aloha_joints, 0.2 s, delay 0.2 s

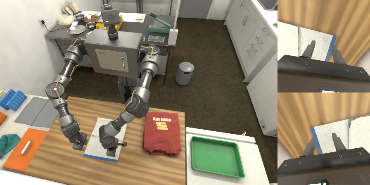R joints 83 3 -118 54 -62 10 52, 615 -121 92, 0 0 -100, -100 -5 0, 52. L joints 85 2 -123 58 -59 12 64, 603 108 92, 0 0 -100, 100 6 0, 52. Torso joints 935. Base. Camera 833 368 1143, -58 -16 -79, -23 97 -3
[1.477, 0.035, -2.140, 1.019, -1.028, 0.206, 1.125, 0.47, 1.441, 0.056, -2.055, 0.936, -1.090, 0.174, 0.902, 0.47, 0.935, 0.000, 0.000, 0.000]

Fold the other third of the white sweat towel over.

[1.484, 0.048, -2.131, 1.056, -1.032, 0.186, 1.142, 0.47, 1.447, 0.071, -2.044, 0.978, -1.094, 0.153, 0.921, 0.47, 0.935, 0.061, 0.000, 0.000]
